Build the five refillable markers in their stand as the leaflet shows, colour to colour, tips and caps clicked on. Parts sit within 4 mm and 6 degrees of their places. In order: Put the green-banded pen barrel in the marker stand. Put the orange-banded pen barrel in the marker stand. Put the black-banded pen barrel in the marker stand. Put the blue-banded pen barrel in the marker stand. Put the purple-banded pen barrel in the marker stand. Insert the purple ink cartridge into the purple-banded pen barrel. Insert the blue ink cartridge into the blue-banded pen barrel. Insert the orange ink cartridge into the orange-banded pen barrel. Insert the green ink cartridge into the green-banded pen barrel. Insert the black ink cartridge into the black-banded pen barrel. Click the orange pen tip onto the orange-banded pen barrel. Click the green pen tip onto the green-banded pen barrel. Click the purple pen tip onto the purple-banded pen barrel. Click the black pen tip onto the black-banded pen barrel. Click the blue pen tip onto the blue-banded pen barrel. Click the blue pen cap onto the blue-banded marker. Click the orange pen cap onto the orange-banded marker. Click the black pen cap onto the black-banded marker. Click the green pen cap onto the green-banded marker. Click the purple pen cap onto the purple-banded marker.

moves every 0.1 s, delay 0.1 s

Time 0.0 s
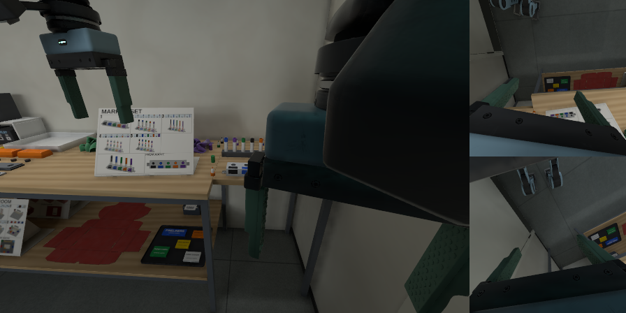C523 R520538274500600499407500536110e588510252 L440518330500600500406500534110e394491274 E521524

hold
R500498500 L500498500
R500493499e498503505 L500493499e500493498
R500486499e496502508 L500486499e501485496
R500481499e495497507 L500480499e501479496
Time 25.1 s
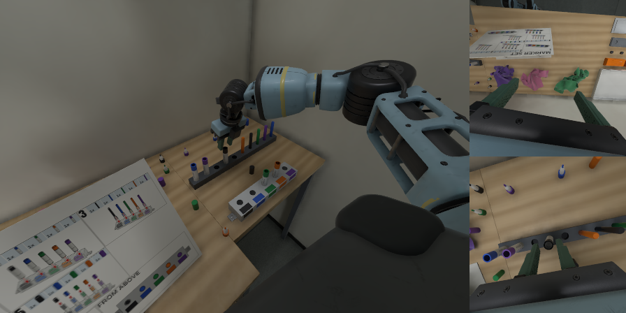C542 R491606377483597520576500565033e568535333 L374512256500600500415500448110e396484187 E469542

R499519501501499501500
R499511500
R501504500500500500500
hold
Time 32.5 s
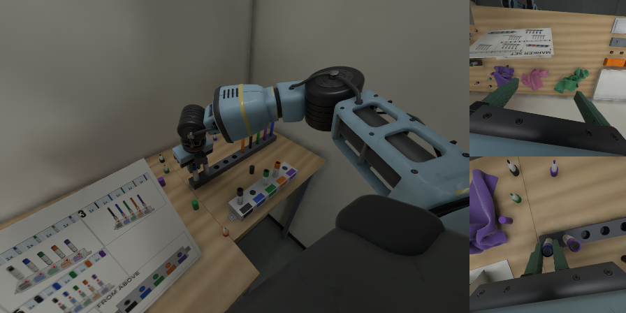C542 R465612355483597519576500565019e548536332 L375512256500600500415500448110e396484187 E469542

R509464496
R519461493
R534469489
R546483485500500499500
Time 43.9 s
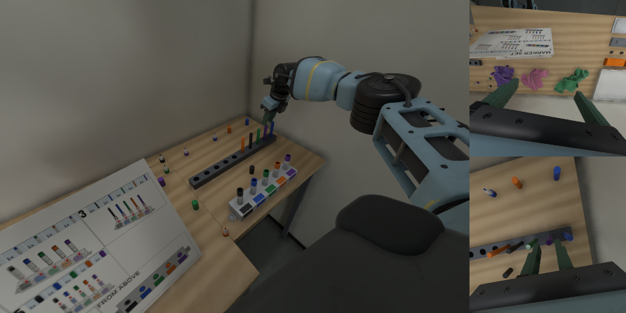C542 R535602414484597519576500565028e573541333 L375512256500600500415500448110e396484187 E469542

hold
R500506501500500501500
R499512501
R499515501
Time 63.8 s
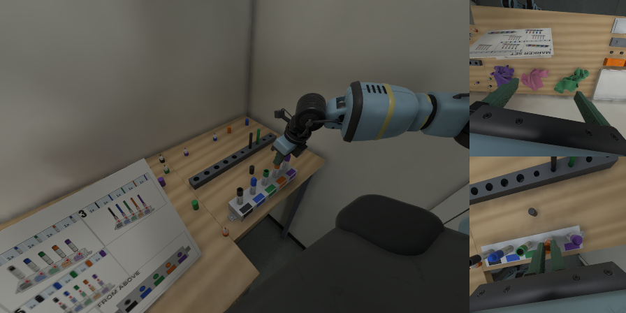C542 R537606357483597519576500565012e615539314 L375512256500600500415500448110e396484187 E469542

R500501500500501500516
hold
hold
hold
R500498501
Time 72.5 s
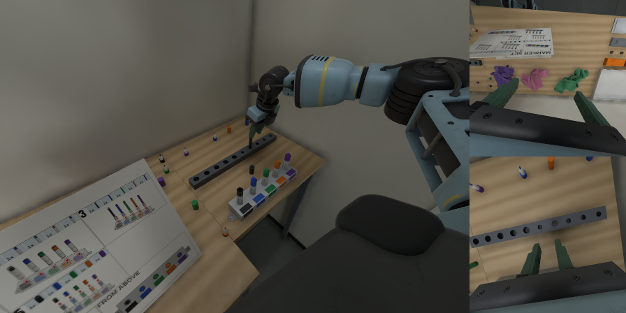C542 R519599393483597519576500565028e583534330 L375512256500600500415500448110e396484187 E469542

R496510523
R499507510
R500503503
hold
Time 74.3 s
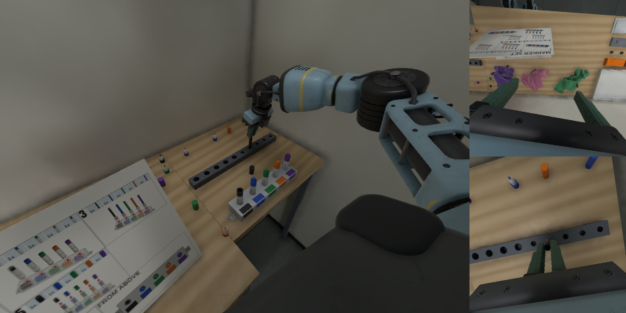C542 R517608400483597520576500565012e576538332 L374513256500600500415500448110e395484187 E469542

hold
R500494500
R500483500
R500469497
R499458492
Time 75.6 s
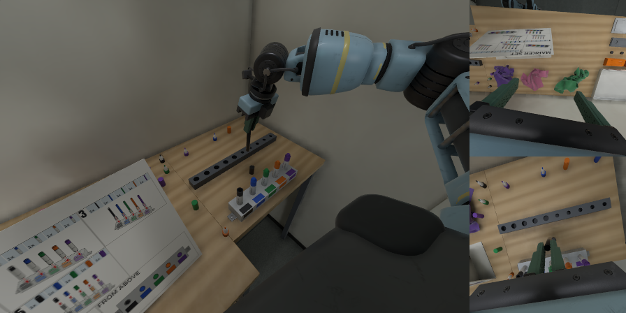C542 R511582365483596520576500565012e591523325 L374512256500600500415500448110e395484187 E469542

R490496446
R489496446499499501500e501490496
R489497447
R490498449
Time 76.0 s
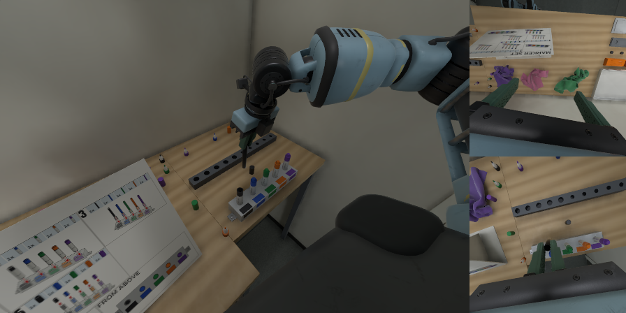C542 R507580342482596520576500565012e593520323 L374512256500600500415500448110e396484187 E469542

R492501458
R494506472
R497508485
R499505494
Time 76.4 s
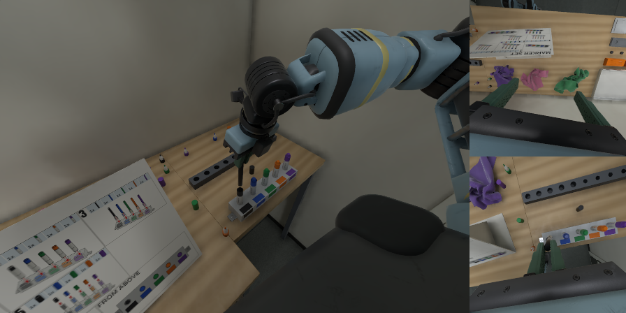C542 R504582329482596520576501565012e590518324 L374512256500600500415500448110e396484187 E469542

hold
hold
R499504500499500499500
R499508500
R500510500
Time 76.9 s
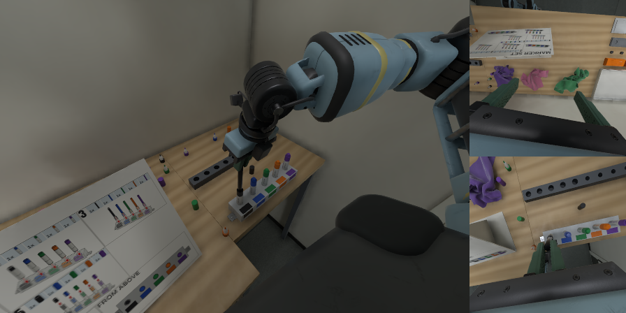C542 R504583329483597519576501565012e589519324 L374512256500600500415500448110e396484187 E469542

R500510500
R500507499
hold
hold
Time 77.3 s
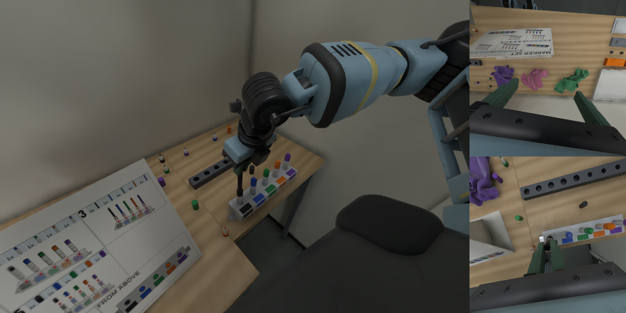C542 R504586328483597519576501565012e589520325 L374512256500600500415500448110e396484187 E469542

hold
R500515500e498503502
R500531500e496510505
R500540500e494515507
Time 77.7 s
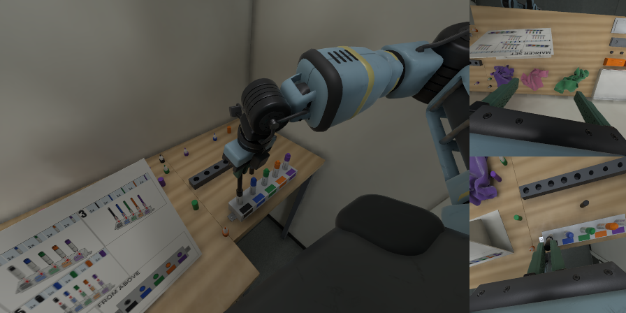C542 R504591329483597518576501565012e588521325 L374512256500600500415500448110e396484187 E469542

R500540501e494516507
R500530500e495513505
R500518499e497509503
R500507499e498504501
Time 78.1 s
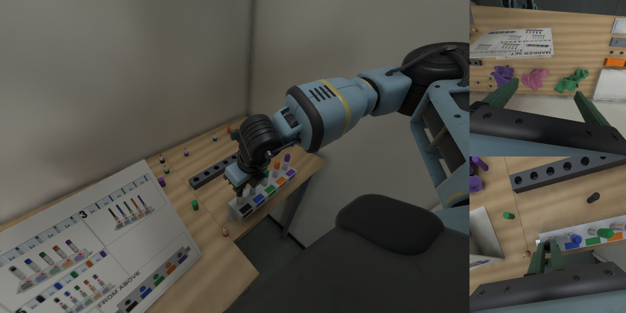C542 R504606328483597519576500565012e585528328 L374513256500600500415500448110e395484187 E469542

Re500500500
R500501500
hold
R500501500500500500522
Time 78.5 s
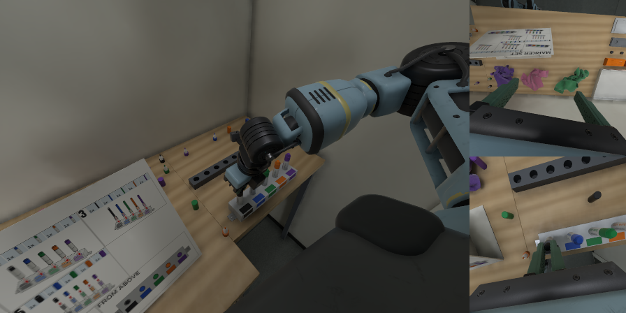C542 R504606328483597519576500565012e585527328 L374512256500600500415500448110e396484187 E469542

hold
hold
hold
R500498500
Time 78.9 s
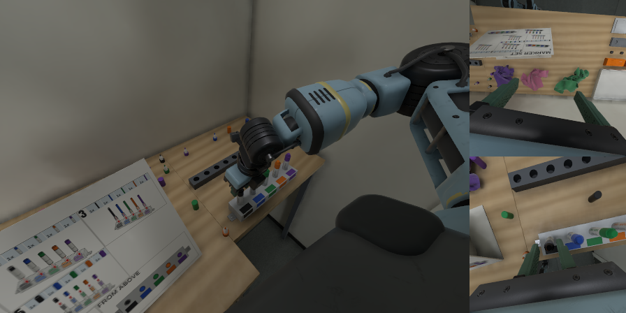C542 R504606328483597519576500565034e585528328 L374512256500600500415500448110e396484187 E469542

R499491498
R496484493
R490488480498500498500
R484497467495500496500e468488505
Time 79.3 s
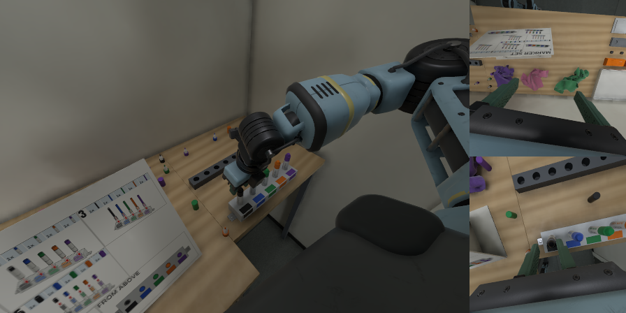C542 R502602324484597518576500565034e583525328 L374512256500600500415500448110e395484187 E469542

R481510461494500495500
R482519462494500495500
R486528470
R490532480498500499500
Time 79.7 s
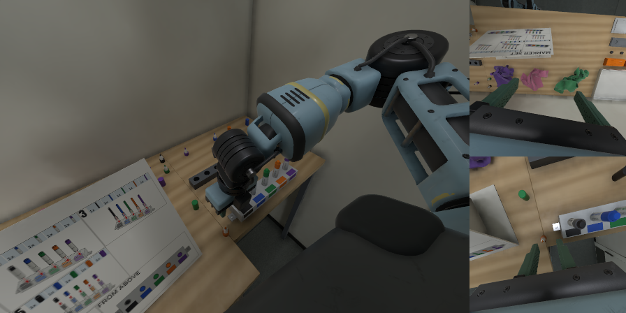C542 R495609309491599511576500565034e566526331 L374512256500600500415500448110e396484187 E469542

R495530489
R498522496e489511502
R500512499
hold
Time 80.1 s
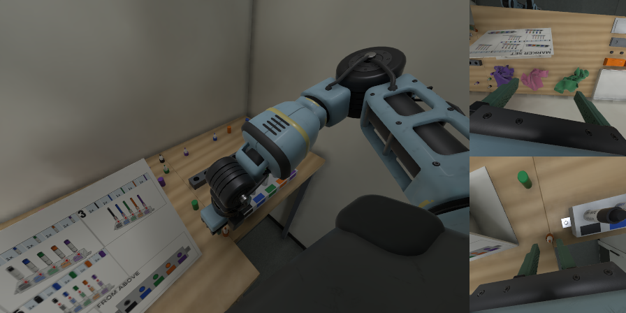C542 R494618306491599510576500565034e560530332 L375512256500600500415500448110e396484187 E469542

hold
hold
R501507502
R502515504501500500500
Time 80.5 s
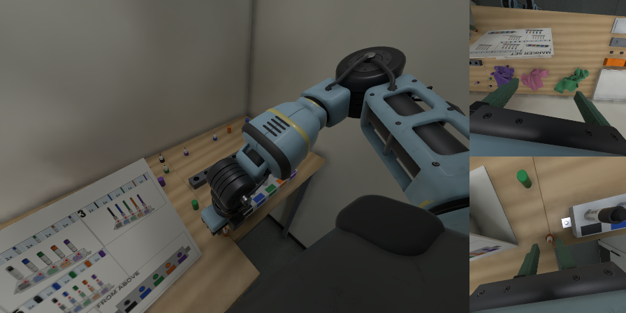C542 R494619306491599510576500565034e561531333 L375512256500600500415500448110e396484187 E469542

R502521503
R500524501
R499521500
R500515500
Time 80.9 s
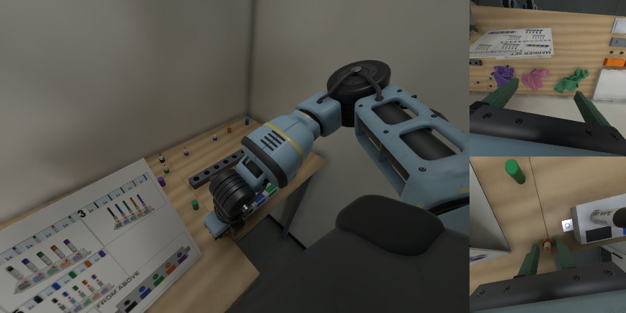C542 R494628307491599511576500565034e560536333 L375512256500600500415500448110e396484187 E469542

R500508500
Re499499500
hold
hold
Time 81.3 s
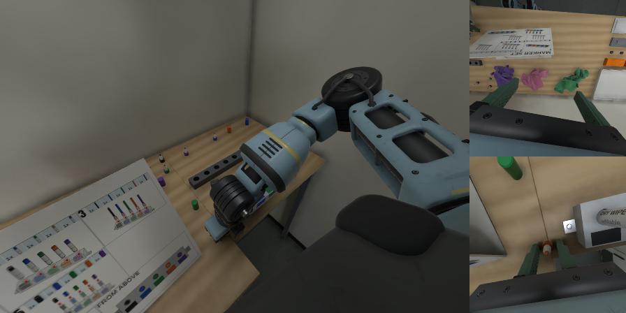C542 R494631308491599511576500565034e558539334 L375512256499600500415500448110e396484187 E469542

R500501500500500500466
hold
hold
hold
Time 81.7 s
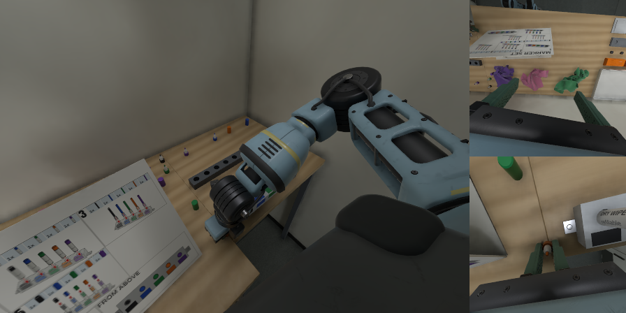C542 R494631307491599511576500565019e558539334 L374512256500600500415500448110e396484187 E469542

R500498500
R500488500
R501476500
R503463502e513476497
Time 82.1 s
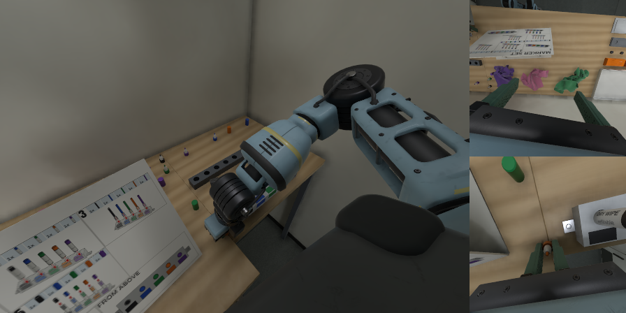C542 R494626307491599511576500565019e560536333 L374512256500600500415500448110e396484187 E469542

R505455505e517469495
R509451511e526470493 Le500499499
R516455517e534476491
R523465526
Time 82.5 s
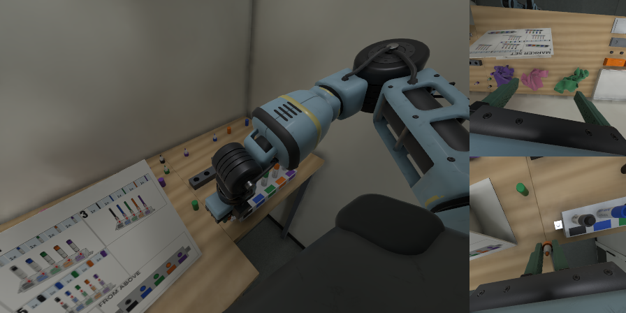C542 R497609311490599511576500565019e567527332 L374513257500600500415500448110e395484187 E469542

R530476534
R533488539
R535496540e544508487
R535499540
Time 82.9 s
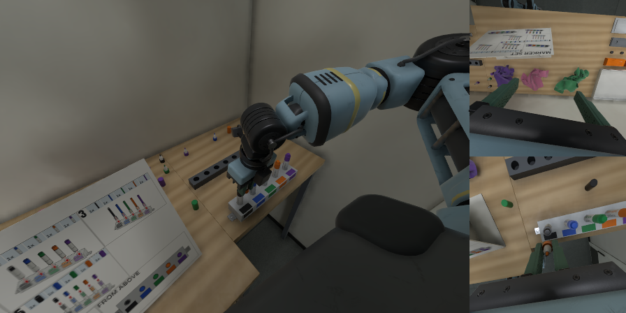C542 R512600327490599510576501565019e591525325 L374512256500600500415500448110e396484187 E469542

R535498541
R536499541
R535499540
R534499539e521508488
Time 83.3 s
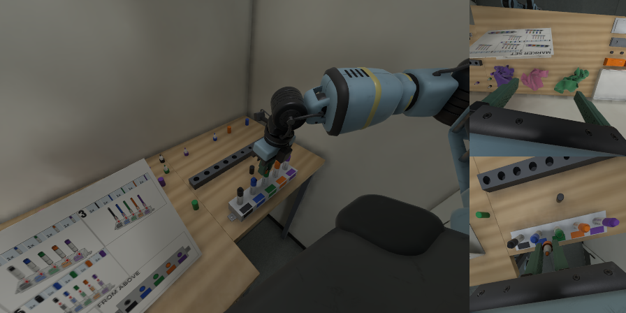C542 R527599345490599510576501565019e605531319 L374512256500600500415500448110e396484187 E469542

R531500536e515508491
R523505527e510511495
R514509515e505510498
R506507507
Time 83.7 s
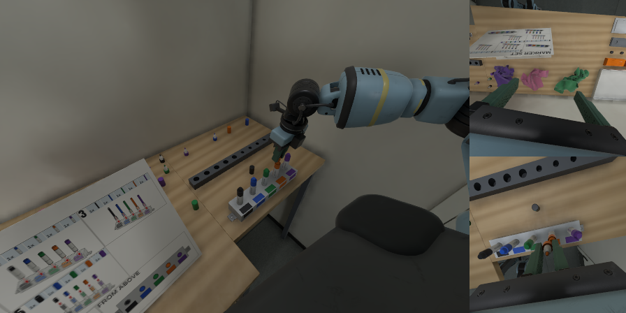C542 R537601356490599510576501565019e610535317 L374512256500600500415500448110e396484187 E469542

R501503502500500500500
R500500500
hold
hold
R500502500
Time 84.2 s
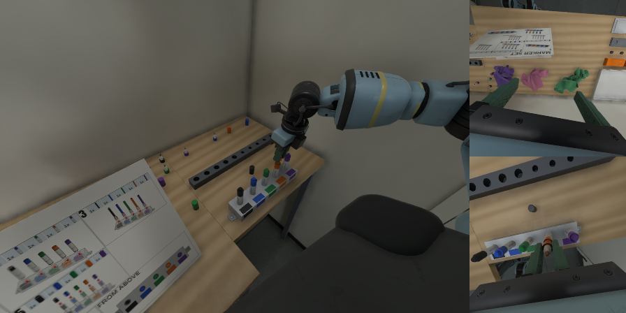C542 R537602357490599510576501565019e610535317 L374512256500600500415500448110e396484187 E469542

R499504500
R500508500
R500511500
R500514500
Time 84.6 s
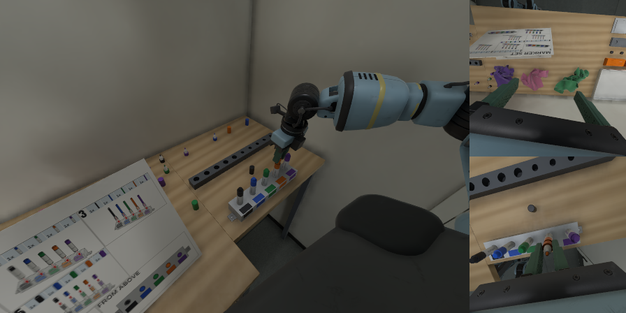C542 R537603357491599510576500565019e610536317 L374512256500600500415500448110e396484187 E469542

R499513501
R500510500
R501508500
R501498500
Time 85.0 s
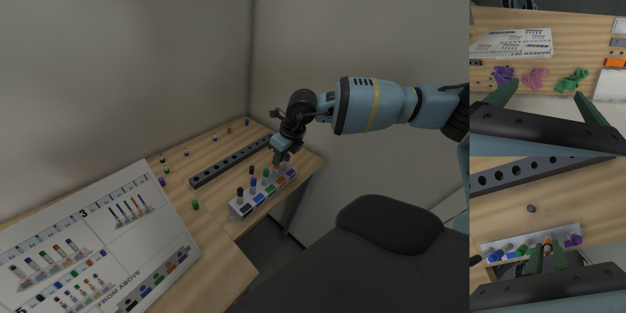C542 R537606358490599511576500565019e610537318 L374512256500600500415500448110e396484187 E469542

R501488500
R500487500
R500493499
hold
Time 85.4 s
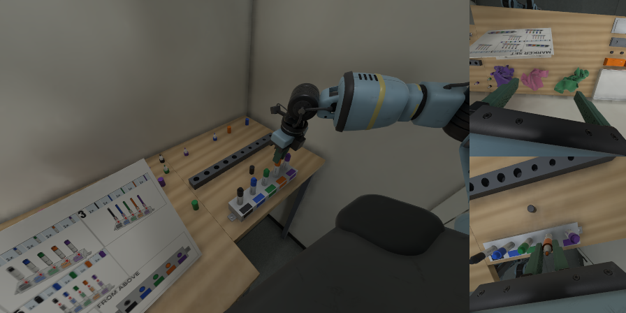C542 R537603357490599510576501565019e610536317 L374512256500600500415500448110e396484187 E469542

hold
R500506500
R500511500
R500508500
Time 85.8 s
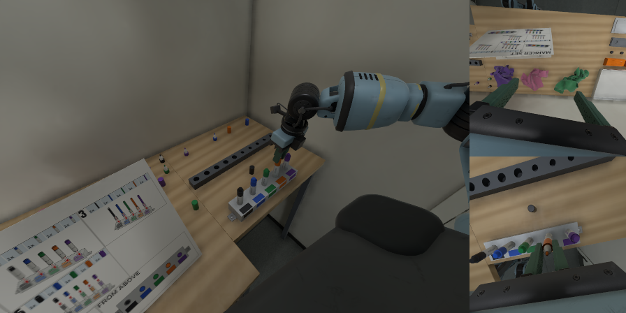C542 R537604357491599510576501565019e610537317 L374512256500600500415500448110e396484187 E469542

hold
hold
R500500500500500500515
hold
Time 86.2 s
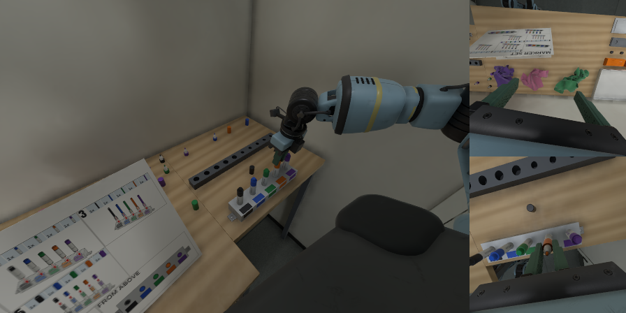C542 R537605357490599510576501565023e610537317 L374512256500600500415500448110e396484187 E469542

hold
hold
R500499500
R501489500
R499477500
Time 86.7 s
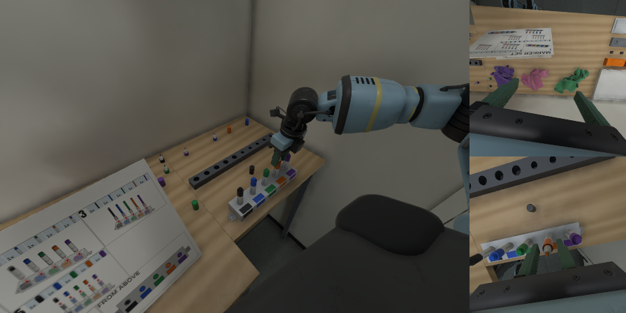C542 R537605357491599510576501565034e610536317 L374512256500600500415500448110e396484187 E469542

R493464500e495486501
R485460501
R471471504503500503500
R458489505506500505500
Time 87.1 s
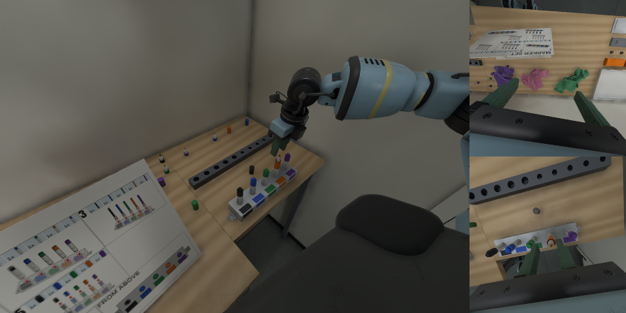C542 R533590358490599511576501565034e606531319 L374513256500600500415500448110e395484187 E469542

R450503506508500506500
R447511507508500507500e466495517
R447514507508500507500e464495516
R447515507507500507500
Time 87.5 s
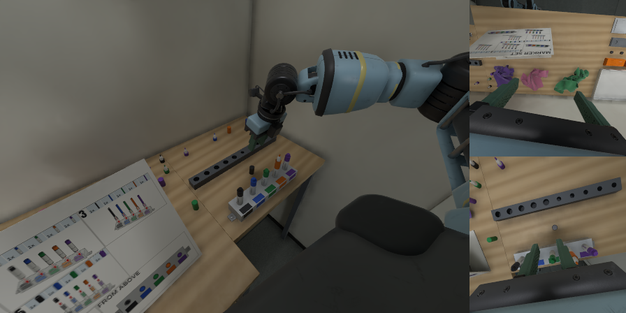C542 R514591360482596520576500565034e597529324 L374512256500600500415500448110e396484187 E469542

R447515507507500507500
R447516507507500506500
R447516506508500506500
R447515506508500507500e459506508
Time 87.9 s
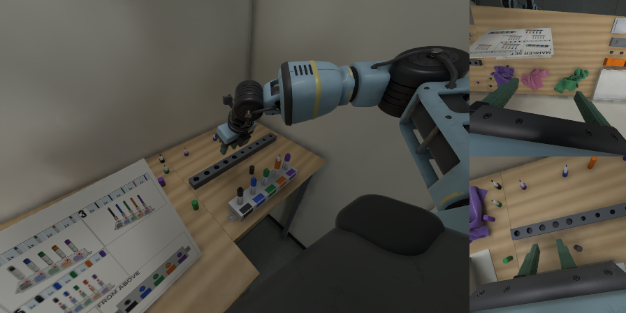C542 R489598363473591531576500565034e575530331 L374512256500600500415500448110e396484187 E469542

R447515507507500507500
R447515507507500507500
R447515507508500507500
R447515507508500507500
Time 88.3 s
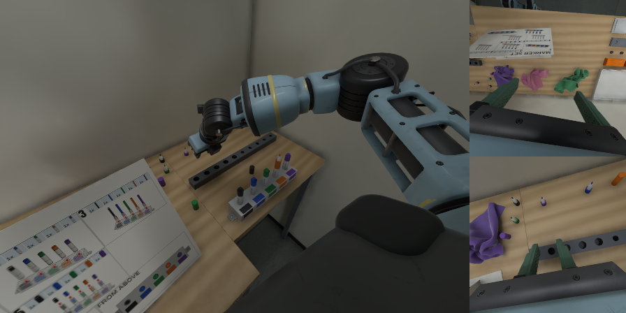C542 R469604366466585539576500565034e561533333 L375512256500600500415500448110e396484187 E469542

R448515507508500506500e455518496
R449515507508500506500e454519493
R450514506508500507500e457520490
R455515506507500507500e461523489
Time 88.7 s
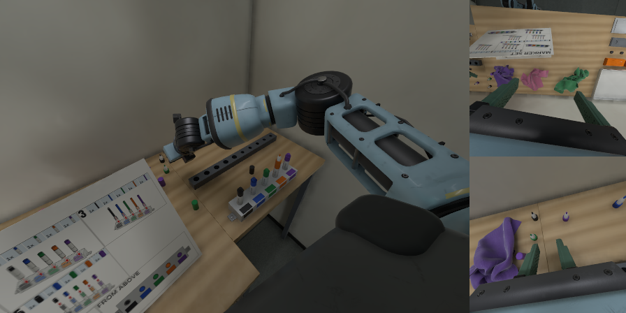C542 R444611369458576549576500565034e537543330 L375512256500600500415500448110e396484187 E469542

R468515505505500504500e471518489
R482515503
R492508502
hold
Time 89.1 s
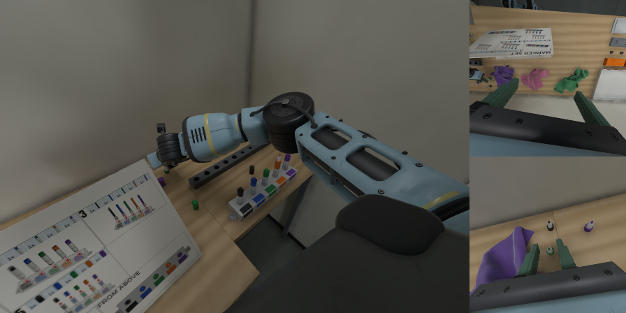C542 R432617370454571553576500565034e527550327 L374513256500600500415500448110e396484187 E469542

hold
hold
hold
R499507502
R499514504501500501500
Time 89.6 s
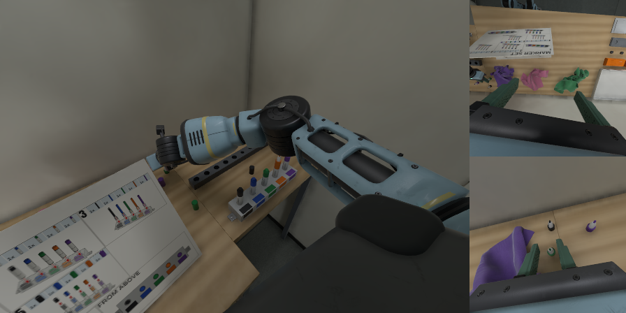C542 R432618370454571554576500565034e527551326 L374513256500600500415500448110e396484187 E469542

R499521503
R500523501
R500521500
R500515500
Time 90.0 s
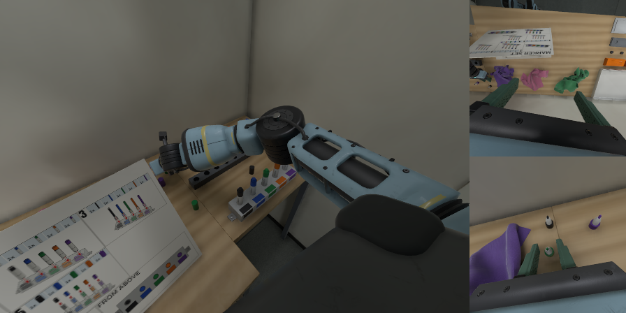C542 R431627371454570554576500565034e525557325 L374513256500600500415500448110e396484187 E469542

R500508500
hold
hold
hold
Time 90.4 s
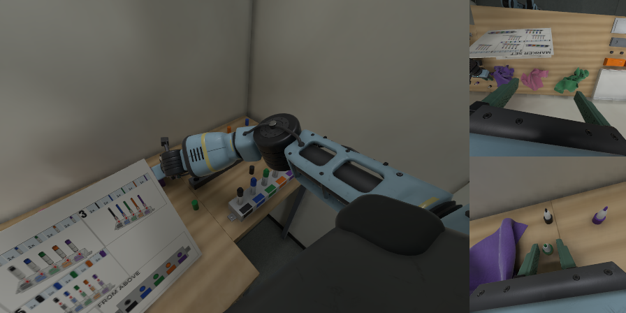C542 R431630371454570554576500565034e525559325 L374513256500600500415500448110e396484187 E469542

R500500500500500500466
hold
hold
hold
hold
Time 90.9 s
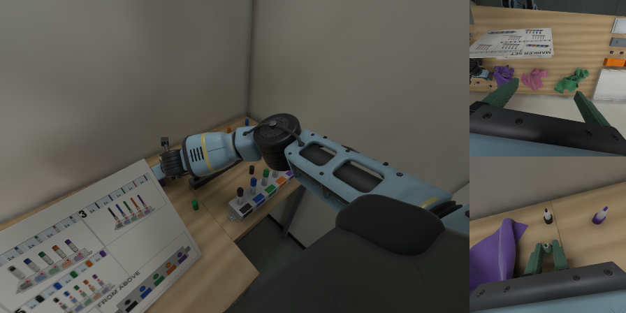C542 R431630371454570554576500565019e525559325 L374513256500600500415500448110e396484187 E469542

hold
R501493500
R503482499
R514474497e519477511
R531473493
R545476490
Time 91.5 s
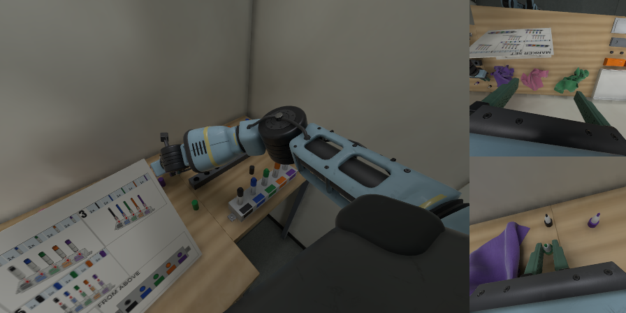C542 R436622370454570554576500565019e533550329 L374513256500600500415500448110e396484187 E469542

R551481488
R553486487e554484510
R553487488e553485506
R554487487e554487502
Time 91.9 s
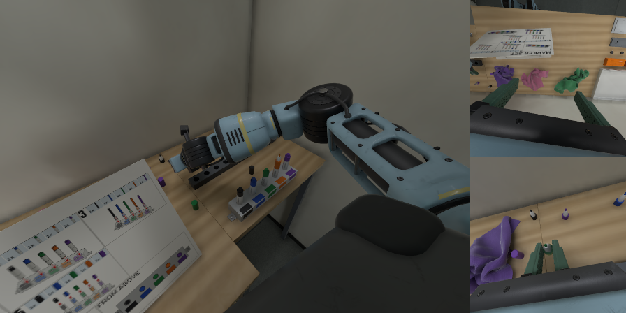C542 R454615365453570554576500565019e550545333 L374512256500600500415500448110e395484187 E469542

R555488487e555490498
R554488487e555492494
R554488488e556494490
R554487488e557494485
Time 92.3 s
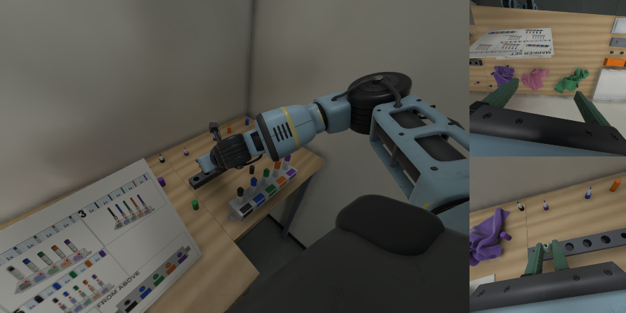C542 R480608359453570554576500565019e580539331 L375512256500600500415500448110e396484187 E469542

R555488487e557496480
R554486487e557497475
R555489487e558503469
R553488488
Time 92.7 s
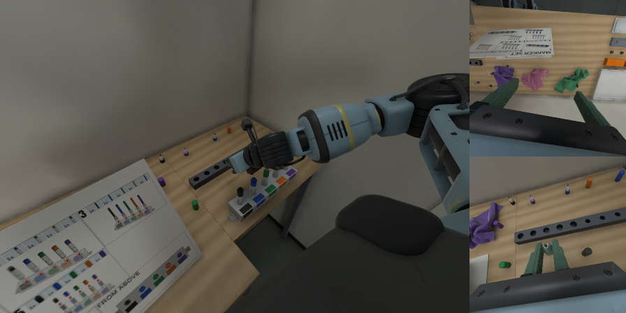C542 R500603354453570554576500565019e598538324 L375512256500600500415500448110e396484187 E469542

R552489488
R544495490
R529501493
R515504496
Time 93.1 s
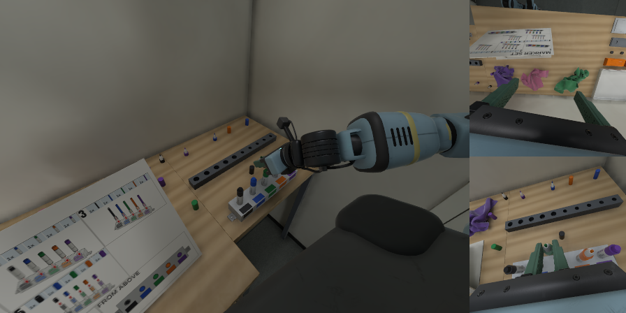C542 R523599349453570554576501565019e623545305 L374512256500600500415500448110e395484187 E469542

R506504499
hold
hold
hold
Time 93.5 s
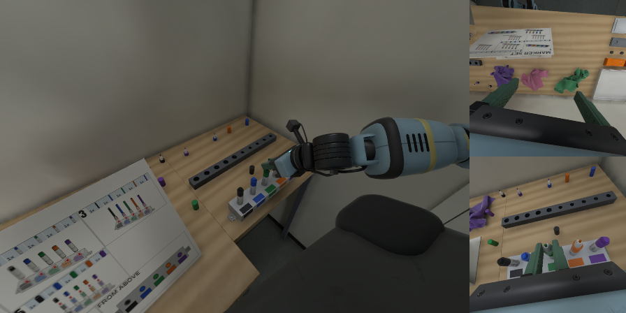C542 R526600348453570554576501565019e625545304 L374512256500600500415500448110e396484187 E469542

R500503501
R500507502
R500510501
R500512500
R499511501
